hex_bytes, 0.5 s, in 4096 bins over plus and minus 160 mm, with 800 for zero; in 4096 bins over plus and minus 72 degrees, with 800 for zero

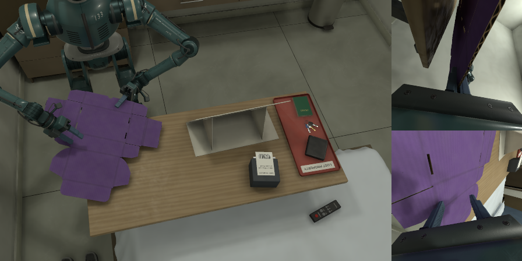R -471 1352 735, 62 77 -15, 78 -62 5, 60. L -319 1401 942, -49 -9 -87, 21 -98 -2, 3. Base. Camera 2283, 3 86 50, 100 -4 0

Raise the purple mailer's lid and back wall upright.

4A139E44C53C8FD95174473C8B883380C77B7A7FFF800800800
